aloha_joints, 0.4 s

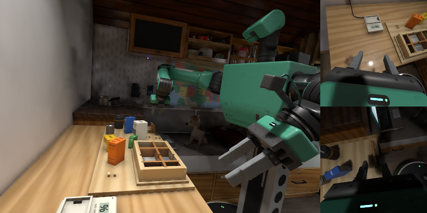R joints 105 61 -114 131 -98 111 169, 407 -381 904, -11 -56 -82, -98 20 0, 34. L joints 24 27 11 121 55 -104 166, 573 326 947, 57 -41 -71, -58 -82 1, 60. Torso joints 554. Camera 833 534 1096, -43 -89 -15, -90 42 10
[0.422, 0.470, 0.190, 2.113, 0.958, -1.813, 2.896, 0.55, 1.836, 1.063, -1.997, 2.279, -1.713, 1.940, 2.958, 0.31, 0.554]

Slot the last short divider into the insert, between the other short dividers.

[0.418, 0.469, 0.191, 2.114, 0.957, -1.810, 2.894, 0.55, 1.711, 1.063, -2.087, 2.233, -1.873, 1.813, 2.965, 0.31, 0.556]
